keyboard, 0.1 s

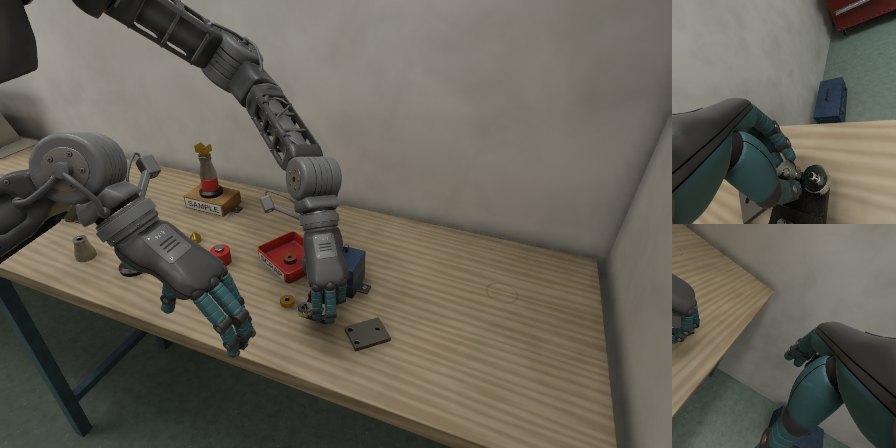R -165 397 383, 0 100 0, 92 0 -40, 96, tips 15 -12 123, 21 106 124, 4 106 125, -13 107 122. L -31 535 537, 0 100 -1, -23 1 97, 22, tips 16 -26 124, 24 -62 125, 6 -63 125, -10 -42 59. Base. Camera 597, 0 56 83, 100 1 0

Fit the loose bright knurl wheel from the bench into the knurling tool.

L> f2 x16 thumb 0 -3 -1 index 0 2 -1 middle 0 2 -1 ring 0 -1 -1
